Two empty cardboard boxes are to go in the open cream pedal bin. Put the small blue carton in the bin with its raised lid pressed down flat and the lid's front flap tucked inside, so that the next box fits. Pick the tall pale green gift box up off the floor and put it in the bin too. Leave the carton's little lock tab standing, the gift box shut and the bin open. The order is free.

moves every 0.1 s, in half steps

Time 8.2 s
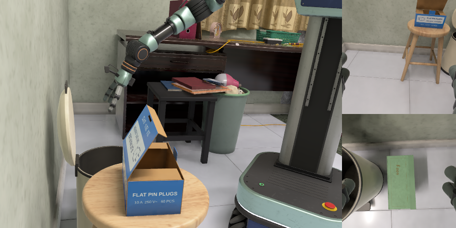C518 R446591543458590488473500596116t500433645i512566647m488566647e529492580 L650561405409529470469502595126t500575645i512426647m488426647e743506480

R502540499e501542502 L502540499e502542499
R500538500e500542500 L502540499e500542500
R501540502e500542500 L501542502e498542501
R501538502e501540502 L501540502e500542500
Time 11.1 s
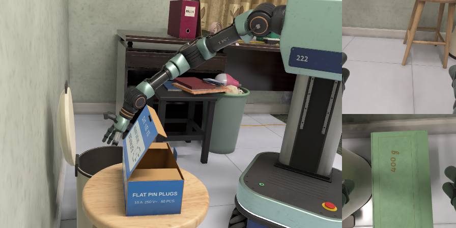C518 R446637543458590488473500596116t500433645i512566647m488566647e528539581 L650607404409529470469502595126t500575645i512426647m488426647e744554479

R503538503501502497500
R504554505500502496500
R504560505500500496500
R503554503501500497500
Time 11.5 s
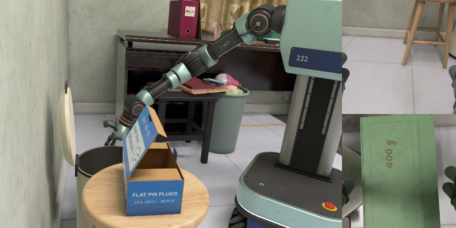C518 R447648544460591489474500597116t500433645i512566647m488566647e531549573 L650607404409529470469502595126t500575645i512426647m488426647e744554479

R503538501501500497500
R503520501
hold
hold
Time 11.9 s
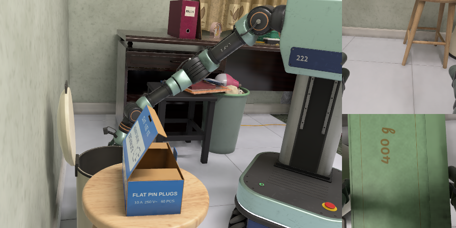C518 R447653544461592489474500596116t500433645i512566647m488566647e531553568 L650607404409529470469502595126t500575645i512426647m488426647e744554479

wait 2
Rt500506500i500496500m500496500
hold
Rt500505500i500496500m500496500
Ri500496500m500496500
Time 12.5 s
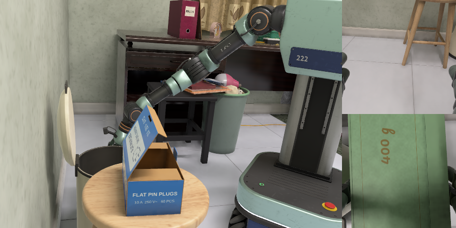C518 R447653544461592489474500596105t500439646i512561647m488561647e531553568 L650607404409529470469502595126t500575645i512426647m488426647e744554479

Rt500501500i500496500m500496500
Rt500502500i500496500m500496500
Rt500503500i500496500m500496500
Rt500503500i500496500m500496500
Rt500503500i500496500m500496500
Rt500501500i500498500m500498500
Rt500509501i500493501m500493501
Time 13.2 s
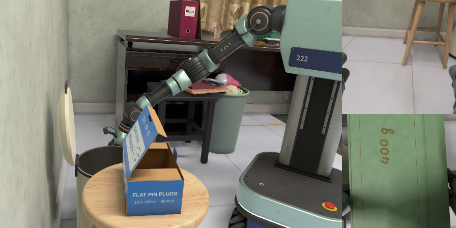C518 R447653544461592489474500597097t500442646i512556647m488556647e531553568 L650607404409529470469502595126t500575645i512426647m488426647e744554479

Rt500517501i500488501m500488501
R500494500t500519501i500486501m500486501
R500474500t500520500i500484500m500484500
R498446501502500499500t500519500
R494414500502500493500
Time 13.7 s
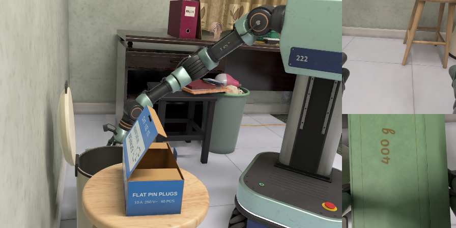C518 R447648544462592490474500597094t500444646i512555647m488555647e531549572 L650607404409529470469502595126t500575645i512426647m488426647e744554479

R489392498503500486500
R483384494506500476500
R478384491508500469500
R476384492507500467500
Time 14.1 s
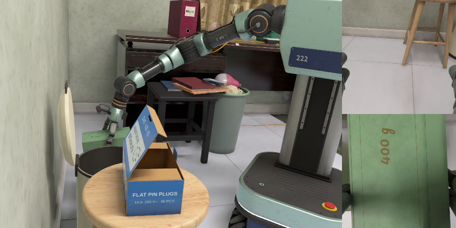C518 R444626543476597494474499597094t500444646i512555647m488555647e521533577 L650607404409529470469502595126t500575645i512426647m488426647e744554479

R474382493507500467500
R476382494506500470500
R481388494505500475500
R486386497505500479500
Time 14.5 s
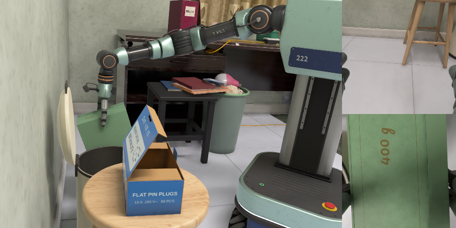C518 R439603542497600499474500597094t500444646i512555647m488555647e514527569 L650607404409529470469502595126t500575645i512426647m488426647e744554479

R488380496505500483500
R493380498504500488500
R497384499503500490500
R500382496
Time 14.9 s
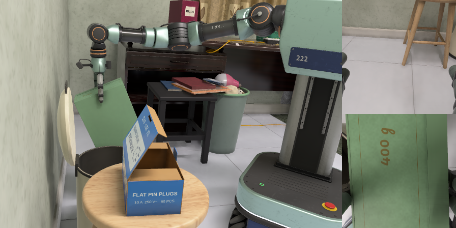C518 R437578541506600502474500597094t500444646i512555646m488555647e509520563 L650607404409529470469502595126t500575645i512426647m488426647e744554479

R507388489
R517402466501500502500
R530422438499500503500
R541456414498498505500
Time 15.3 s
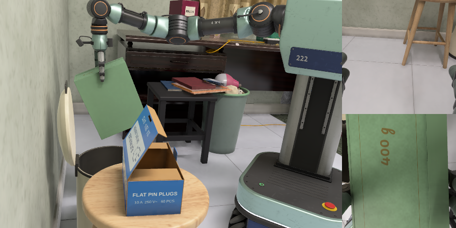C518 R440558534505600502474500597094t500444646i512555646m488555647e508514564 L650607405409529470469502595126t500575645i512426647m488426647e744554479

R544488405496500508500
R546506400494500513500
R549510396492500520500
R550508400491500529500
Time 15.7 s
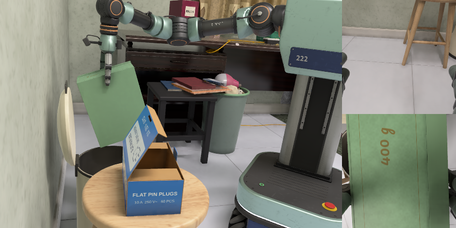C518 R449558512494600499474499596094t500444646i512555646m488555647e509516566 L650607404409529470469502595126t500575645i512426647m488426647e744554479

R549508407489500534500
R545508415489498534500
R540508423488498532500
R530506438491500527500
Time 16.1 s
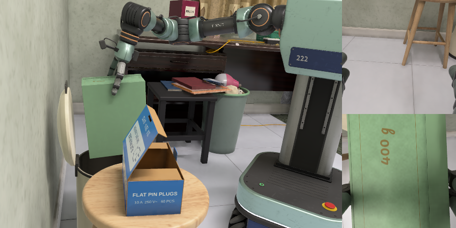C518 R458560494470595492473499596094t500444646i512555646m488555647e511518568 L650607404409529470469502595126t500575645i512426647m488426647e744554479

R523502457492500520500
R512498476
R504496494
R500496500498500501500
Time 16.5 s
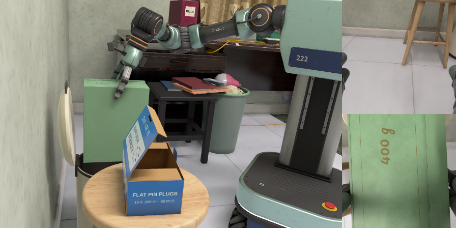C518 R461561488462592489473500596094t500444646i512555646m488555647e512524566 L650607404409529470469502595126t500575645i512426647m488426647e744554479

hold
hold
R501512502
R500530504501500497500
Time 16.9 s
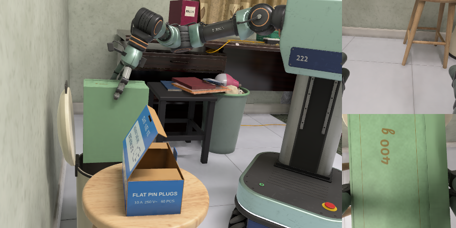C518 R461562488461592489474501596094t500444646i512555646m488555647e512524567 L650607404409529470469502595126t500575645i512426647m488426647e744554479

R501544504
R503550501
R502564499
R500580500
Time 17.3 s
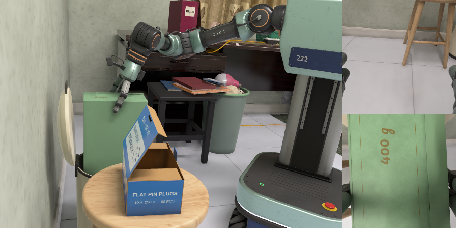C518 R460575488463592490474500596094t500444646i512555646m488555647e515531566 L650607404409529470469502595126t500575645i512426647m488426647e744554479

R501590502
R503592501
R503594501
R502592499
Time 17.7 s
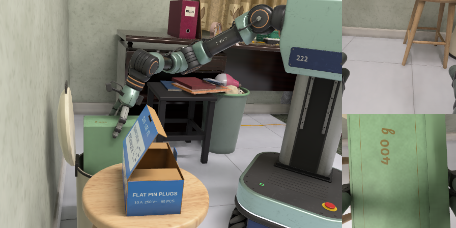C518 R460596488463592490474500596094t500444646i512555646m488555647e522545563 L650607404409529470469502595126t500575645i512426647m488426647e744554479

R502592499
R502592499
R503594501
R503592501
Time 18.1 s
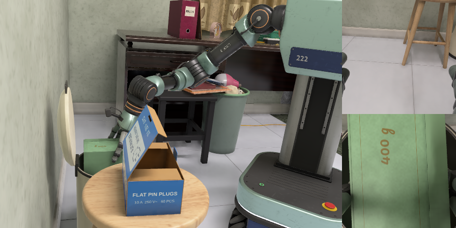C518 R460617488463592490474500596094t500444646i512555646m488555647e530556557 L650607404409529470469502595126t500575645i512426647m488426647e744554479

R500592500
R500592500
R500586500
R502578499
